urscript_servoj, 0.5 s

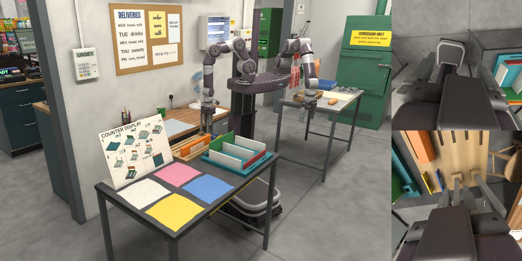R joints 112 26 63 92 -33 -1 -5, -36 -434 132, 1 -1 -100, -96 -27 -1, 30. L joints -28 43 27 75 0 34 28, 457 -25 224, 0 0 -100, 0 -100 0, 94. Torso joints 894. Base. Camera 1468 -1558 832, -77 52 -37, 56 83 -1
servoj([1.9563, 0.4610, 1.0923, 1.6010, -0.5724, -0.0209, -0.0887]) # right
rq_move(174) # right
servoj([-0.4914, 0.7549, 0.4794, 1.3127, 0.0002, 0.5955, 0.4911]) # left
rq_move(0) # left
set_torso([0.894])
set_base([0.000, 0.000, 0.0000])

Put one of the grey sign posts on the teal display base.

servoj([1.9564, 0.4608, 1.0890, 1.6025, -0.5725, -0.0193, -0.0887]) # right
rq_move(255) # right
set_base([0.000, 0.000, 0.0002])
